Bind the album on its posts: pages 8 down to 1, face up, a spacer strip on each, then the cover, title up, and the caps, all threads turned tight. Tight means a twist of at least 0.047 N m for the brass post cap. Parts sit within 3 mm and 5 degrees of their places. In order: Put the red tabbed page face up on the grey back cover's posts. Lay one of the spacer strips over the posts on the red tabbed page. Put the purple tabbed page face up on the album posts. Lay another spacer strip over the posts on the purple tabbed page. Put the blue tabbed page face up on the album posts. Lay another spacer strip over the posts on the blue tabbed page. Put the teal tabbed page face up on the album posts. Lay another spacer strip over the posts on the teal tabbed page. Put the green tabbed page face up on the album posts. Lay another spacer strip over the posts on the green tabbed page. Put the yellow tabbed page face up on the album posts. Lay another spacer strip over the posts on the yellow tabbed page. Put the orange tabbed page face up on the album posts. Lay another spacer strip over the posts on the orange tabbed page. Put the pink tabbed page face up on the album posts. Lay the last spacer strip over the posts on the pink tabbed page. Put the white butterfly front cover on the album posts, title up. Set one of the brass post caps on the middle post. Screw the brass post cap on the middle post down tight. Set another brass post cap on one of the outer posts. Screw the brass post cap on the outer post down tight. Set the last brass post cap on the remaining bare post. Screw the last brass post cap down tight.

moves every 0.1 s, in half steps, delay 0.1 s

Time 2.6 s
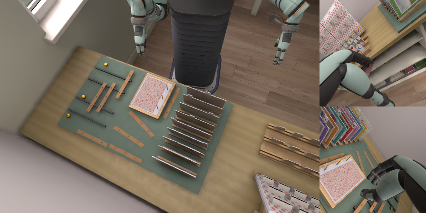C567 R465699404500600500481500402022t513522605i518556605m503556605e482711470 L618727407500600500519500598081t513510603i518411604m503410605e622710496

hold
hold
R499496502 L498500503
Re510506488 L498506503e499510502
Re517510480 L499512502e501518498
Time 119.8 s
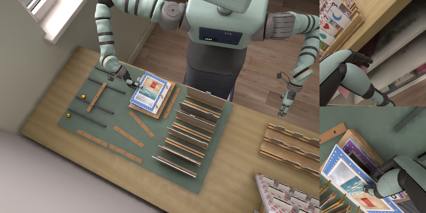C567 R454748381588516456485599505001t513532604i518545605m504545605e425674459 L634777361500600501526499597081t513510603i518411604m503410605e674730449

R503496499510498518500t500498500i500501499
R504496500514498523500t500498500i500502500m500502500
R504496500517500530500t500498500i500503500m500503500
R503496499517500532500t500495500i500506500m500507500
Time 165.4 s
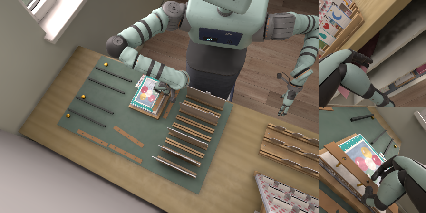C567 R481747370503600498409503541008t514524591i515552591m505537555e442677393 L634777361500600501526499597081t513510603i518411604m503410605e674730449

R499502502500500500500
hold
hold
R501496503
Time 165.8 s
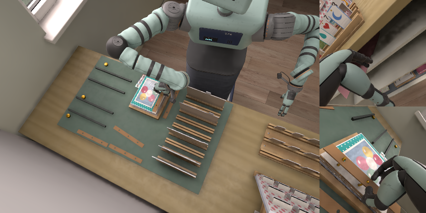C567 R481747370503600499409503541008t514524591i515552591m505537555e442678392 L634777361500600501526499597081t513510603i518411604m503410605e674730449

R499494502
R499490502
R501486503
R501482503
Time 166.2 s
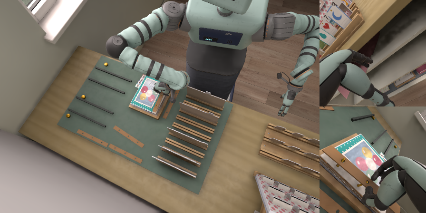C567 R481746370503600499409503541008t514524591i515552591m505537555e442677393 L634777361500600501526499597081t513510603i518411604m503410605e674730449

R499480502
R499480502
R501480503
R500482504
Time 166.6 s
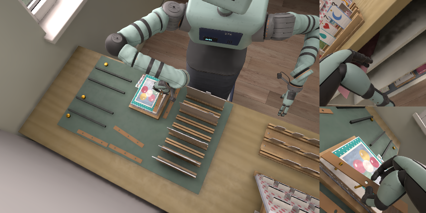C567 R481743370503600499409503541008t514524591i515552591m505537555e442675393 L634777361500600501526499597081t513510603i518411604m503410605e674730449

R500484504
R501488503
hold
R499496502
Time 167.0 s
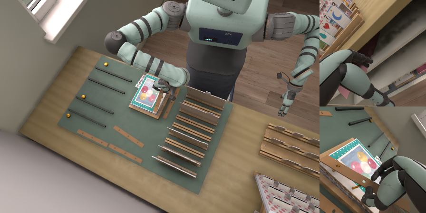C567 R482740370503600499409503541008t514524591i515552591m505537555e442673394 L634777361500600501526499597081t513510603i518411604m503410605e674730449

hold
hold
hold
R501498503497500501500
R501500506494500501500
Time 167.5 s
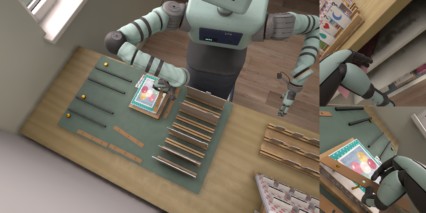C567 R481740370503600499409503541008t514524591i515552591m505537555e442672394 L634777361500600501526499597081t513510603i518411604m503410605e674730449

R501502506491502504500
R503504507487502506500
R503506507484502507500
R502508508484502507500
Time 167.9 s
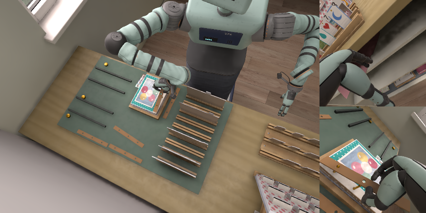C567 R482741370500600492409504542008t514524591i515552591m505537555e442673394 L634777361500600501526499597081t513510603i518411604m503410605e674730449

R500508507484502507500
R501506506484502507500
R504506505486502508500e509496489
R502506504487502506500
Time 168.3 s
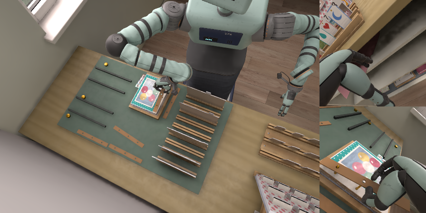C567 R482743371495598480410504542008t514524591i515552591m505537555e443675393 L634777361500600501526499597081t513510603i518411604m503410605e674730449

R501502503491502504500
R500502504494500501500
R499500502497500501500
R499498502
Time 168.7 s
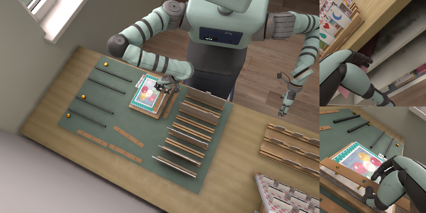C567 R482744371492596473410505543008t514524591i515552591m505537555e444675391 L634777361500600501526499597081t513510603i518411604m503410605e674730449

hold
hold
R499498502497502501500
R501500503494504501500
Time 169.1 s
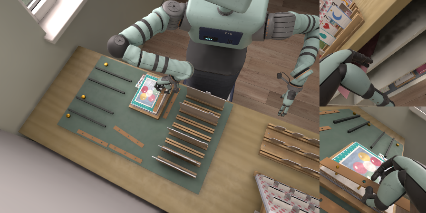C567 R482745371492596472410505543008t514524591i515552591m505537555e444675391 L634777361500600501526499597081t513510603i518411604m503410605e674730449

R501502503494502501500
R500502504494500501500e508496495
R500502504493500503500e509488494
R501502503492500505500e511494490
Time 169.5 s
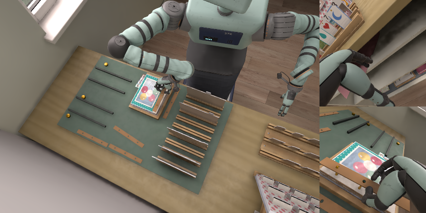C567 R482746371490594468411505544008t514524591i515552591m505537555e445675390 L634777361500600501526499597081t513510603i518411604m503410605e674730449

R501500503493500503500
R499500502494500501500
R499502502494500501500
R500502504495500504500e513494491
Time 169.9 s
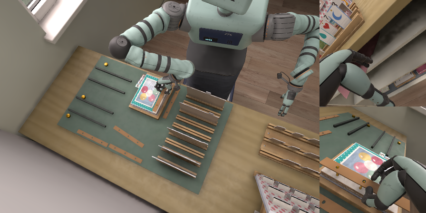C567 R482746371488592464410506544008t514524591i515552591m505537555e446674389 L634777361500600501526499597081t513510603i518411604m503410605e674730449

R500500504495500504500e511488493
R501500503494500501500e513492494
R501502503494500501500
R499502502496500502500
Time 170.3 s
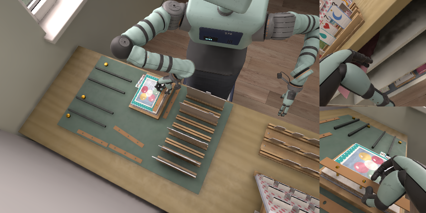C567 R482747371486591460410506544008t514524591i515552591m505537555e449672388 L634777361500600501526499597081t513510603i518411604m503410605e674730449

hold
hold
hold
R498498503
R498500503
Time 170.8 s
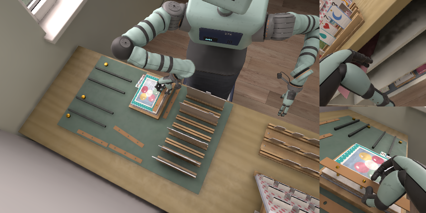C567 R482747371485590459410505544008t514524591i515552591m505537555e449672387 L634777361500600501526499597081t513510603i518411604m503410605e674730449

R499504502
R499506502e505500496
R499506502e508496495
R501502503e507496497
